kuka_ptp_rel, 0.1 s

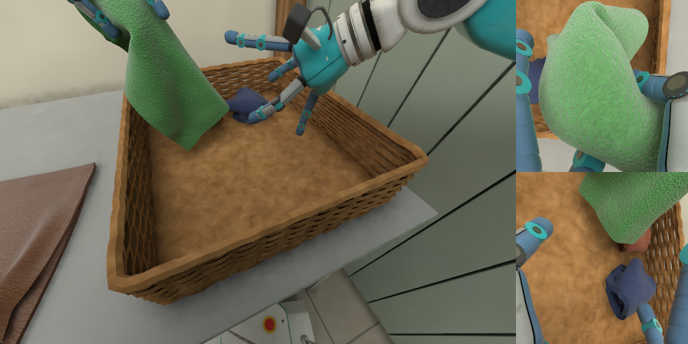R joints 37 39 -46 113 56 -51 81, 455 -52 146, 34 70 -62, 93 -37 10, 106, tips 0 -59 123, 93 0 111, 0 59 123, -95 0 110. L joints 74 37 -53 70 91 -97 15, 532 150 230, -14 -23 -96, -85 53 0, 7, tips 0 34 122, 75 0 122, 0 13 118, -76 0 122. Torso joints 481. Base. Head -6 49. Camera 154 -8 292, 66 -7 -75, -10 -99 0

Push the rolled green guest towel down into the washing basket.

R: PTP_REL {A1 -1.55, A2 -0.70, A3 0.31, A4 0.09, A5 -1.90, A6 2.66, A7 -0.50}
R: GRIP(106.6)
L: PTP_REL {A1 0.27, A2 -0.10, A3 0.15, A4 0.68, A5 0.17, A6 -0.24, A7 0.92}
L: GRIP(0.0)
